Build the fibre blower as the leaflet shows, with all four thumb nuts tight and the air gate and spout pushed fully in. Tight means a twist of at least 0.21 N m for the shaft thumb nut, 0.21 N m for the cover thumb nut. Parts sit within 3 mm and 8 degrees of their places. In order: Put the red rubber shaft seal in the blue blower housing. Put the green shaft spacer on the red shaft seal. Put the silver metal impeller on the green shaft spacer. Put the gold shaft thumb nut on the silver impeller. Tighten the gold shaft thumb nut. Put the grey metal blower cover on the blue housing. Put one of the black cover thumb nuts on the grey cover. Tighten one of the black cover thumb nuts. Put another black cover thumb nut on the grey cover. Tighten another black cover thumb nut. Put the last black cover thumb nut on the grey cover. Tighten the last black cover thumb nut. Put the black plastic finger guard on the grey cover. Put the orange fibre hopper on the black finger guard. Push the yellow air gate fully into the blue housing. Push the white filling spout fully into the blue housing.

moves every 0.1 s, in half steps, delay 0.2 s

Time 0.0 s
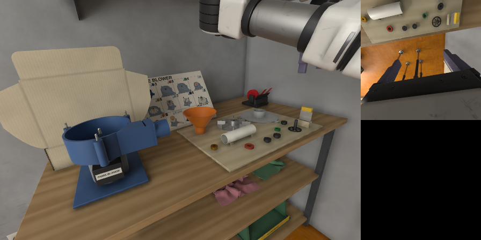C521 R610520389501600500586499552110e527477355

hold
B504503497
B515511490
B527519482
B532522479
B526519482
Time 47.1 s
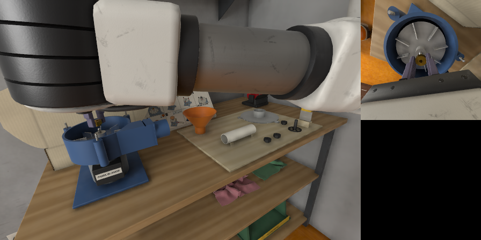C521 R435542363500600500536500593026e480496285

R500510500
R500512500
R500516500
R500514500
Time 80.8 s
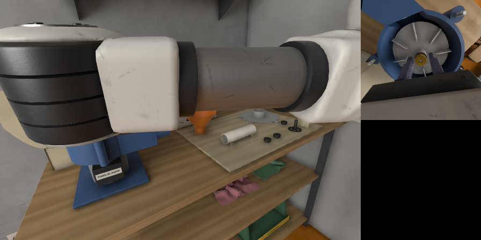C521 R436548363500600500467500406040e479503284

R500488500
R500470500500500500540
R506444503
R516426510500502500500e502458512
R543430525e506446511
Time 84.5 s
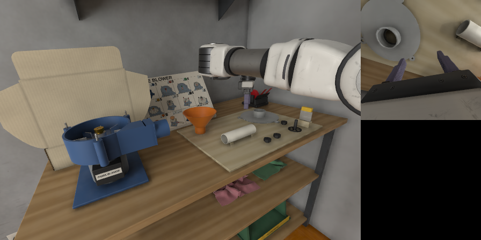C521 R584567451500600499457499410080e527505378

R576520546
R556514534502502499500e572506516
R534510521
R513504511
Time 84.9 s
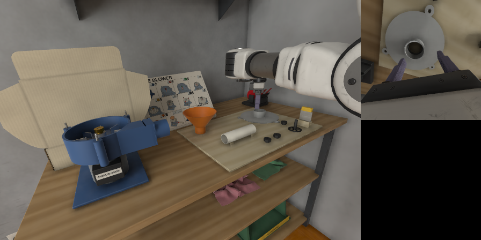C521 R602571461500600499455499410080e550509386

hold
hold
hold
hold
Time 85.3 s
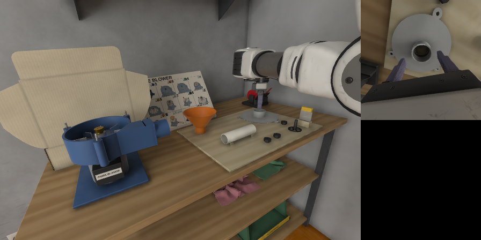C521 R605572463500600500455500411080e556510387

R501510497
R500524496500502500500
R500540496
R500546500
R500542500
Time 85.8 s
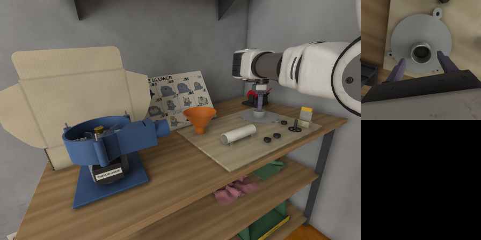C521 R605575462500600500455500411080e556511387

R500532500
R500516500
hold
hold
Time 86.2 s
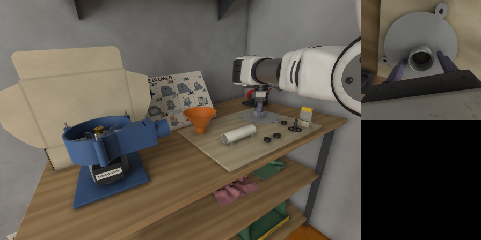C521 R605583462500600500454500411080e556516386

R500500500500500500460
R500500500500500500460
R500500500500500500460
R500500500500500500460
R500500500500500500460
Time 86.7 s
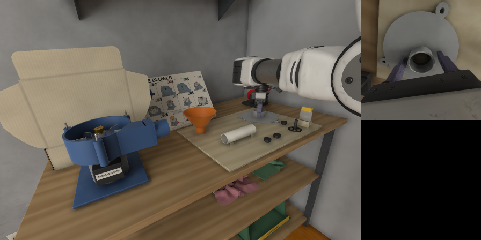C521 R605584462500600500454500411078e556516386

R500500500500500500490
R500500500500500500490
R500500500500500500490
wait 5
R500486500
R500470500e499478503
R497440499
